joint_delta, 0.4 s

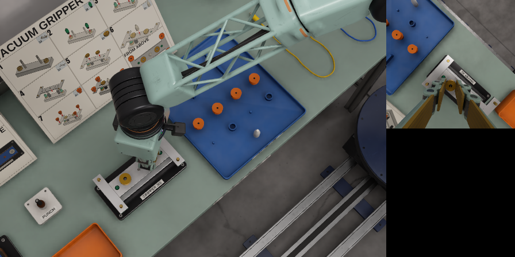R joints 25 56 64 0 60 31, 932 -420 101, 0 0 -100, 83 56 0, 26. Torso joints 145. Base. Camera 1113 -64 1301, -24 -27 -93, -75 66 0

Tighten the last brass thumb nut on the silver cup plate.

R500500500500500868489 B500500500
